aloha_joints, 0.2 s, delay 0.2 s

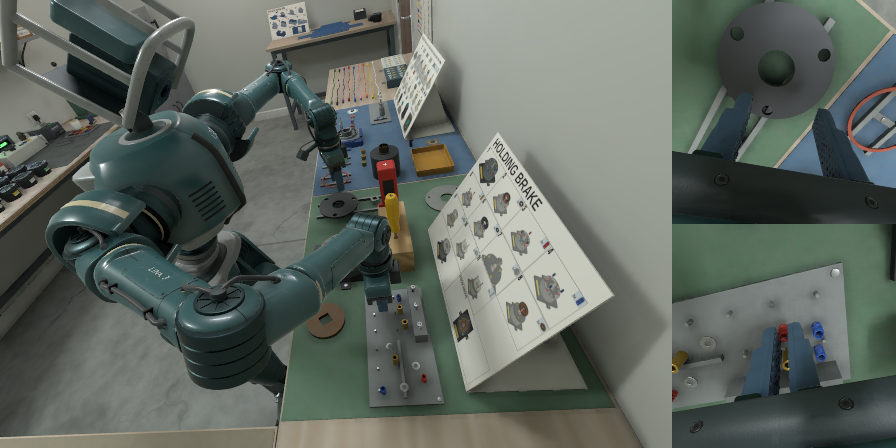R joints 95 30 -113 101 -90 70 -117, 444 -114 43, 1 -1 -100, -12 99 -1, 9. L joints 101 80 -113 138 -97 81 -95, 296 290 88, 0 0 -100, -44 90 0, 53. Torso joints 417. Base. Camera 526 -527 637, -24 73 -64, 97 14 -20
[1.768, 1.391, -1.969, 2.403, -1.698, 1.409, -1.665, 0.48, 1.657, 0.530, -1.966, 1.762, -1.570, 1.214, -2.039, 0.08, 0.417, 0.000, 0.000, 0.000]

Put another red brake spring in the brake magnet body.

[1.767, 1.391, -1.969, 2.403, -1.698, 1.409, -1.667, 0.48, 1.712, 0.456, -1.906, 1.805, -1.513, 1.281, -1.938, 0.00, 0.417, 0.000, 0.000, 0.000]
